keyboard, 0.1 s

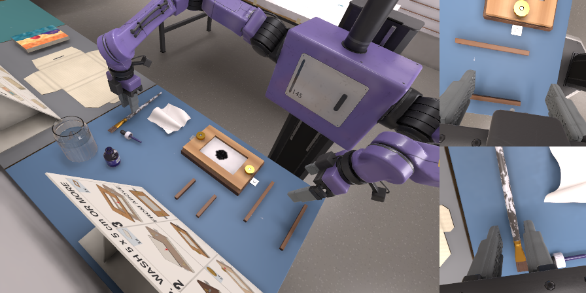R -234 564 597, 0 100 1, 86 0 -51, 30. L 277 481 290, -32 91 25, 62 0 79, 94. Base. Camera 1395, 10 78 62, 99 -13 0

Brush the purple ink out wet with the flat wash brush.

R> f7
